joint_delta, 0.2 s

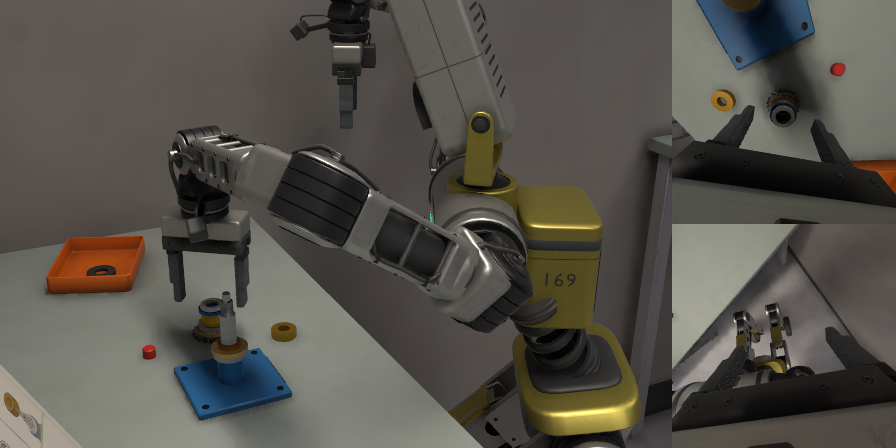R joints 1 136 47 109 -29 105 -132, 250 -220 230, 0 0 -100, 0 -100 0, 110. L joints 133 34 -118 100 124 -83 139, 421 144 62, 0 0 -100, 99 -12 0, 80. Torso joints 221. Base. Camera 159 1212 607, 7 -92 -38, -100 -8 -1

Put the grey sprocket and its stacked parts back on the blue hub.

L476505489525473533515500 B500500500
